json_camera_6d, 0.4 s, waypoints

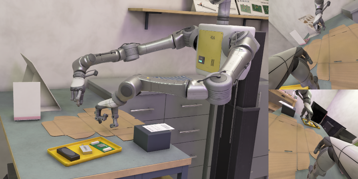R -286 81 1713, 0 99 11, -6 11 -99, 27, tips 15 20 122, 17 81 124, 7 47 80, -11 43 71. L -125 155 1426, -11 94 32, 86 25 -44, 28, tips 15 -20 122, 16 -81 124, 6 -47 81, -11 -43 72. Base. Camera 522, 6 -97 -22
{"right": {"position": [-0.286, 0.081, 1.713], "rotation": [0.998, 0.004, -0.065, -0.065, 0.114, -0.991], "gripper": 0.027, "thumb": [0.015, 0.020, 0.122], "index": [0.017, 0.081, 0.124], "middle": [0.007, 0.047, 0.080], "ring": [-0.011, 0.043, 0.071]}, "left": {"position": [-0.125, 0.155, 1.426], "rotation": [0.499, -0.224, 0.837, 0.859, 0.253, -0.445], "gripper": 0.028, "thumb": [0.015, -0.020, 0.122], "index": [0.016, -0.081, 0.124], "middle": [0.006, -0.047, 0.081], "ring": [-0.011, -0.043, 0.072]}, "base": [0.000, 0.000, 0.000]}

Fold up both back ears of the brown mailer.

{"right": {"position": [-0.287, 0.100, 1.718], "rotation": [0.998, 0.004, -0.065, -0.065, 0.113, -0.992], "gripper": 0.027, "thumb": [0.014, 0.021, 0.123], "index": [0.016, 0.081, 0.124], "middle": [0.007, 0.047, 0.080], "ring": [-0.010, 0.044, 0.071]}, "left": {"position": [-0.125, 0.174, 1.431], "rotation": [0.499, -0.224, 0.837, 0.859, 0.253, -0.445], "gripper": 0.029, "thumb": [0.014, -0.020, 0.122], "index": [0.016, -0.081, 0.124], "middle": [0.007, -0.047, 0.081], "ring": [-0.011, -0.044, 0.071]}, "base": [0.000, 0.000, 0.000]}
